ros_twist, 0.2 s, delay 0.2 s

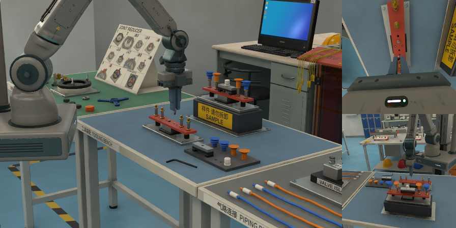R 510 100 106, 0 -1 -100, 88 47 -1, 8. Base. Camera 357 -1750 591, 7 96 -27, 100 -8 0

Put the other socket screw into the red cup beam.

twist: {linear: {x: -0.001, y: 0.002, z: -0.034}, angular: {x: -0.01, y: 0.01, z: -0.02}}
gripper: {position: 0.000}
cmd_vel: {linear: {x: 0.000, y: 0.000}, angular: {z: 0.00}}
